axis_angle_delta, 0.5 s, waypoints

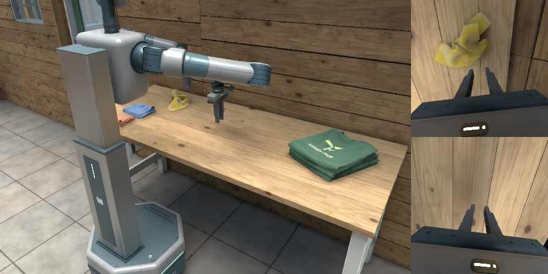R 454 -297 893, 9 0 -100, -100 3 -9, 28. L 700 119 928, 18 -1 -98, 98 11 17, 35. Base. Camera -887 -1212 1648, 70 53 -47, 59 -81 -3

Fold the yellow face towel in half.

right position: 3.5 14.2 1.2; rotation: 0.04 0.07 -1.00 34.2; gripper: 3.1
left position: 2.3 2.1 -0.6; rotation: 0.12 0.14 -0.98 19.1; gripper: 3.0
base: 0.0 0.0 0.0
